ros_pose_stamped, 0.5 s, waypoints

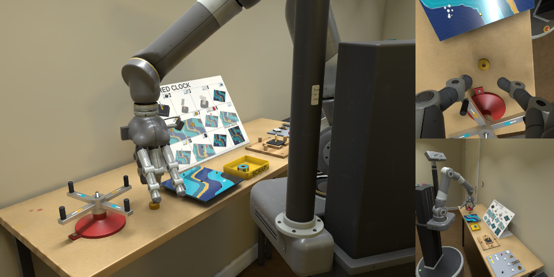R 262 406 941, 0 3 -100, -97 -26 0, 42, tips 0 -33 176, 30 125 157, 0 32 178, -30 124 157. Base. Camera -596 473 1315, 92 -24 -30, -26 -97 -2
pose: {position: {x: 0.2623, y: 0.4057, z: 0.9406}, orientation: {x: -0.793, y: 0.609, z: 0.009, w: 0.010}}
gripper: {position: 0.0422}
thumb: {thumb_x: 0.0000, thumb_y: -0.0335, thumb_z: 0.1758}
index: {index_x: 0.0303, index_y: 0.1249, index_z: 0.1569}
middle: {middle_x: 0.0000, middle_y: 0.0320, middle_z: 0.1781}
ring: {ring_x: -0.0303, ring_y: 0.1243, ring_z: 0.1570}
base: {forward: 0.0000, left: 0.0000, turn_left: 0.000}

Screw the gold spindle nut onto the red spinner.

pose: {position: {x: 0.2649, y: 0.3985, z: 0.9243}, orientation: {x: -0.850, y: 0.527, z: 0.000, w: 0.000}}
gripper: {position: 0.0424}
thumb: {thumb_x: 0.0000, thumb_y: -0.0329, thumb_z: 0.1757}
index: {index_x: 0.0303, index_y: 0.1248, index_z: 0.1569}
middle: {middle_x: 0.0000, middle_y: 0.0322, middle_z: 0.1780}
ring: {ring_x: -0.0303, ring_y: 0.1244, ring_z: 0.1569}
base: {forward: -0.0001, left: 0.0000, turn_left: 0.001}
